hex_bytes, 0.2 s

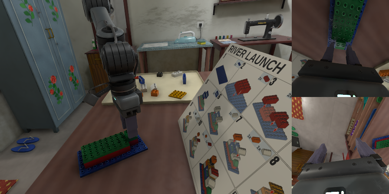R -483 139 383, 0 100 0, 94 0 35, 94. L -74 292 383, 0 100 1, -44 -1 90, 39. Base. Camera 351, -4 45 89, 100 9 0

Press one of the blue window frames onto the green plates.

80080080080080080000077C8626968017FF83A954800800800
